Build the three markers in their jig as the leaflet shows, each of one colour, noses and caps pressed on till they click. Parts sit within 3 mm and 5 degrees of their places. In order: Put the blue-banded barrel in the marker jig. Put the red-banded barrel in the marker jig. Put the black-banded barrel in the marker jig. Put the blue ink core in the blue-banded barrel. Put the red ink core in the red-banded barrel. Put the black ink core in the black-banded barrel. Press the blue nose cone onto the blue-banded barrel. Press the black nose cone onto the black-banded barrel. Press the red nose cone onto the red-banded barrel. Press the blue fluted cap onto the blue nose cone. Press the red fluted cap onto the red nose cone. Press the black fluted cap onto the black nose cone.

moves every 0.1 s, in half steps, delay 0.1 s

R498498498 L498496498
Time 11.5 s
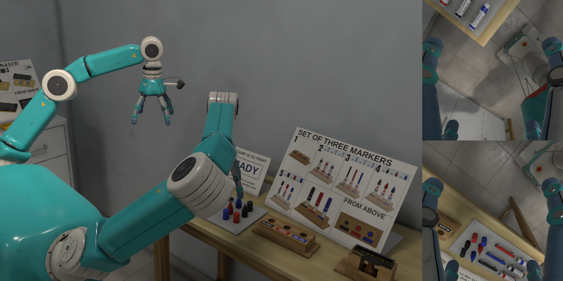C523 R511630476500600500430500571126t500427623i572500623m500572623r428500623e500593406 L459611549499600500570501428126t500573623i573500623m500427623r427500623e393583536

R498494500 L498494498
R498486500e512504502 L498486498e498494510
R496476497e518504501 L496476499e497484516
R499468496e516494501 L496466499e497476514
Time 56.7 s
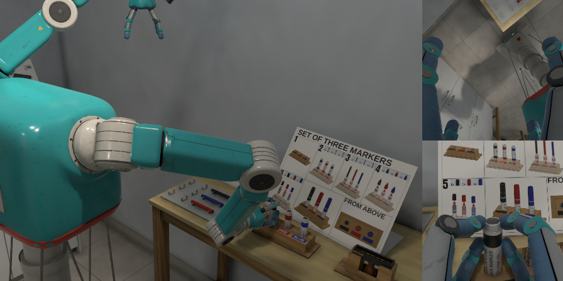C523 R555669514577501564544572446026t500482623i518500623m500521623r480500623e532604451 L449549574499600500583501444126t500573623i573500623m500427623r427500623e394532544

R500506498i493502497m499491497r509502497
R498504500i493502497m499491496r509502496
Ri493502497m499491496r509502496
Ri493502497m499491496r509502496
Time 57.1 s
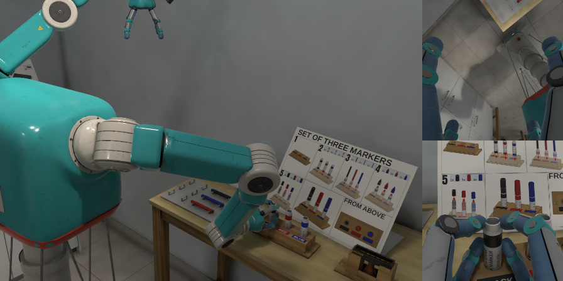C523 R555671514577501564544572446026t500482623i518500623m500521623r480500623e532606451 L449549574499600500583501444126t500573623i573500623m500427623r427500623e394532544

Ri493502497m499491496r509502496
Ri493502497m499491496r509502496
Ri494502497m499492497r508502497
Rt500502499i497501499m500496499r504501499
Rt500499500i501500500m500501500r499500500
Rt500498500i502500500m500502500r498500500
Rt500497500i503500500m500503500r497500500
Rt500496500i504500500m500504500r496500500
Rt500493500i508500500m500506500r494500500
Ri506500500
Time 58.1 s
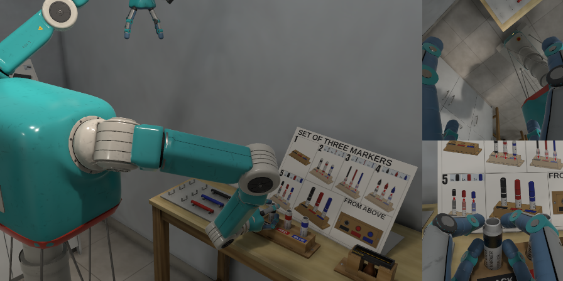C523 R555671514577501564544572446033t500478623i522500623m500524623r477500624e532606451 L449549574499600500583501444126t500573623i573500623m500427623r427500623e394532544

R500498498m500502500r497500500
hold
Rm500499500
R494486497
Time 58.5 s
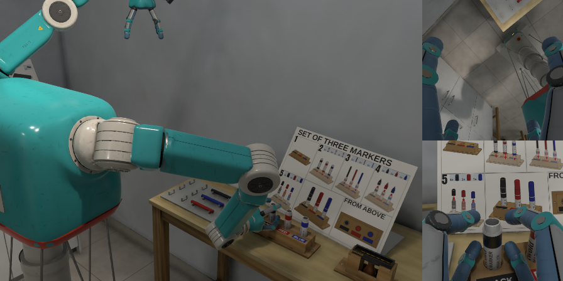C523 R555671514577501564544572446042t500473623i527500623m500528623r472500624e532606451 L449549574499600500583501444126t500573623i573500623m500427623r427500623e394532544

R491470496
R476456496
R461444501500502502500e510474479
R453448510495508515500
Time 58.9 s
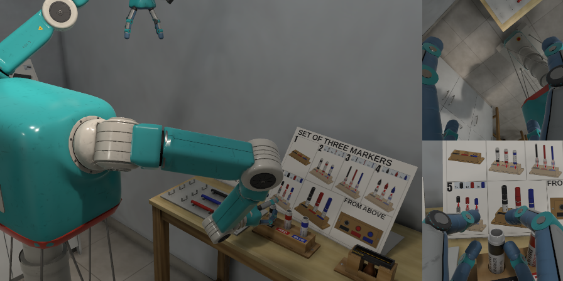C523 R551664513577501564544572446042t500473623i527500623m500528623r472500624e533603450 L449549574499600500583501444126t500573623i573500623m500427623r427500623e394532544

R454458518489514535500
R457468524488520544500
R458478527489524549500
R462486529490524551500
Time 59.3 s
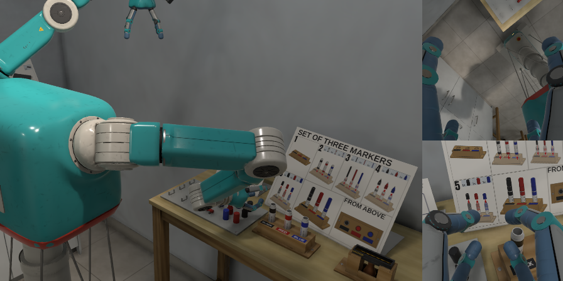C523 R542657517580526554517576437042t500473623i527500623m500528623r472500624e534595448 L449549574499600500583501444126t500573623i573500623m500427623r427500623e395533544

R466488530491526549500
R465492532491526549500
R467496534491528549500
R469500535493530548500
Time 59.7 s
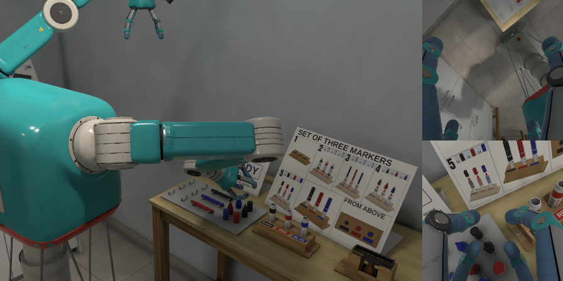C523 R534656524572559536477570432042t500473623i527500623m500528623r472500624e534589454 L449549574499600500583501444126t500573623i573500623m500427623r427500623e395533544

R471502533493532548500
R473504534495532546500
R473506536497534546500
R473510536498536544500
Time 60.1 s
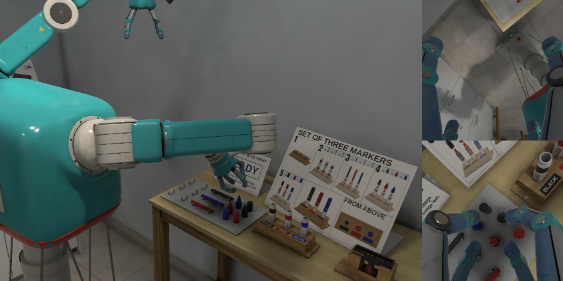C523 R527658532554583518439552440042t500473623i527500623m500528623r472500624e532588462 L449549574499600500583501444126t500573623i573500623m500427623r427500623e395533544

R475512534496536542500
R476516532498538540500
R476520532500540541500
R478524532501540539500
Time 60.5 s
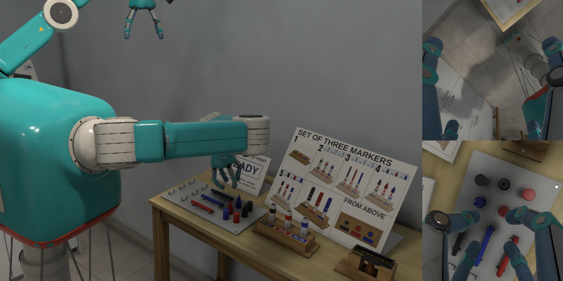C523 R521662539527596505412527461042t500473623i527500623m500528623r472500624e529592469 L449549574499600500583501444126t500573623i573500623m500427623r427500623e395533544

R478528528500540535500
R479532525499536528500
R482534519500526520500
R490532512502514511500
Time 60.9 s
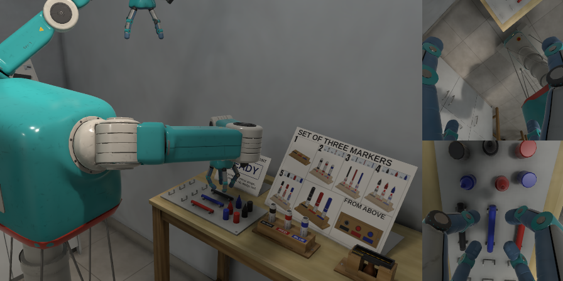C523 R516669546503600499401503488042t500473623i527500623m500528623r472500624e525599475 L449549574499600500583501444126t500573623i573500623m500427623r427500623e395533544

R495530503e492514509
R496520499
hold
hold
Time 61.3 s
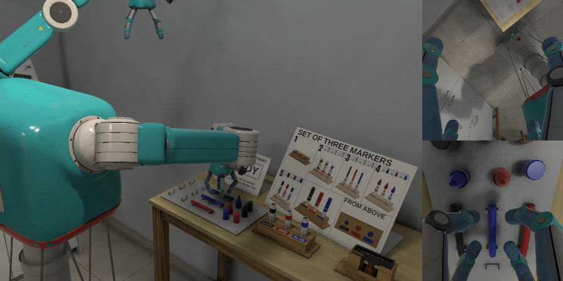C523 R515675547500600500400500491042t500473623i527500623m500528623r472500624e523603477 L449549574499600500583501444126t500573623i573500623m500427623r427500623e395532544

R500496500
hold
Rt500501500i498500500m500499500r503500499
R498508498t500504500i495500500m500495500r506500499
R500526498r506500500
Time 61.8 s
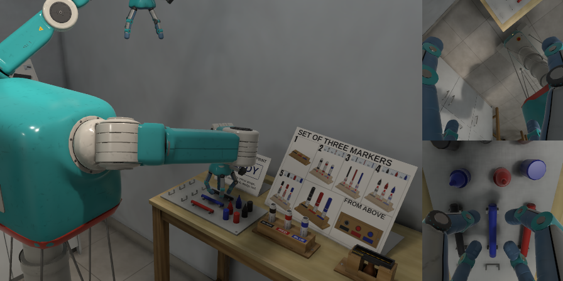C523 R515675547500600500400500491041t500473623i527500623m500527623r473500623e523603477 L449549574499600500583501444126t500573623i573500623m500427623r427500623e395532544

R500538498t500504500i495500500m500495500
R498538500t500504500i495500500m500495500r504500500
R498532500t500501500i498500499m500499499r502500499
R498524498t500504499i493500498m500493498r507500498
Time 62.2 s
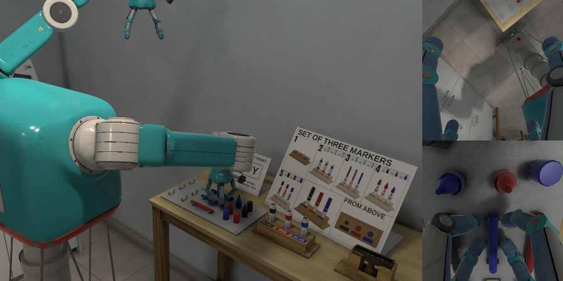C523 R515683547500600500400500491030t500478623i521500623m500522623r479500623e521607478 L449549574499600500583501444126t500573623i573500623m500427623r427500623e395532544

R499512496t500501500i499500500m500499500r501500500
R500502498t500503499i495500499m500495499r505500499
Rt500499501i502500501m500502501r498500501
Rt500501500i498500500m500498500r502500500
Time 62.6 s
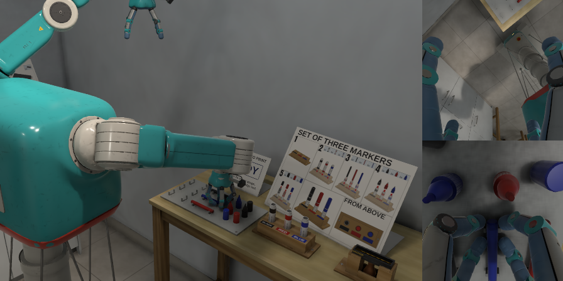C523 R515686547500600500400500491024t500480622i518500622m500518622r482500622e520609478 L449549574499600500583501444126t500573623i573500623m500427623r427500623e395532544

Rt500500501i500500501m500501501r500500501
Rt500504501i496500501m500497501r504500501
Rt500504500i496500500m500496500r504500500
Rt500505500i495500500m500495500r505500500
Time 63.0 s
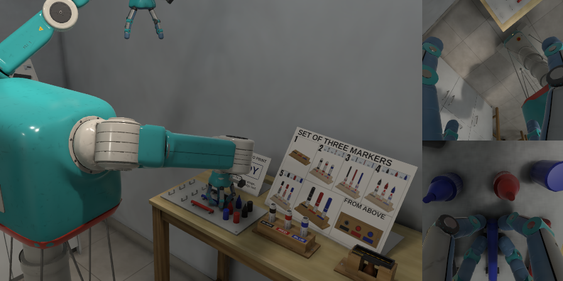C523 R515686547500600500400500491023t500482623i517500624m500518623r483500624e520609478 L449549574499600500583501444126t500573623i573500623m500427623r427500623e395532544

Rt500506500i499500500m500495500r500500499
Rt500503498i494500497m500496498r506500497
Rt500506496i489500494m500491495r511500494
Rr511500495
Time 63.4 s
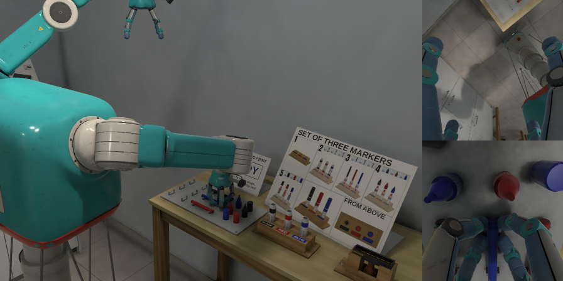C523 R515686547500600500400500491018t500484624i516500624m500516624r484500623e520609478 L449549574499600500583501444126t500573623i573500623m500427623r427500623e395532544

Ri491500496r509500496
Rt500505498
hold
R498496500
R498484500
R500464498
